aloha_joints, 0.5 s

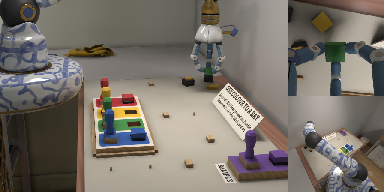R joints -32 64 -54 69 51 71 89, 640 56 100, -1 0 -100, -35 -94 0, 32, tips 0 -26 146, 22 12 146, -18 10 145. Torso joints 531. Base. Camera 246 -1341 507, 12 94 -33, 99 -13 0
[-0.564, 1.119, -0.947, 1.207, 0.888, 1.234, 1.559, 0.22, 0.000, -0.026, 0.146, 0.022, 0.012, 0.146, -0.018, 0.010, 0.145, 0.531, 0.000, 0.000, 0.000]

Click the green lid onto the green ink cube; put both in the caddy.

[-0.564, 1.119, -0.947, 1.207, 0.888, 1.234, 1.559, 0.12, 0.000, -0.017, 0.143, 0.012, 0.002, 0.141, -0.014, 0.006, 0.143, 0.531, 0.003, 0.017, 0.000]
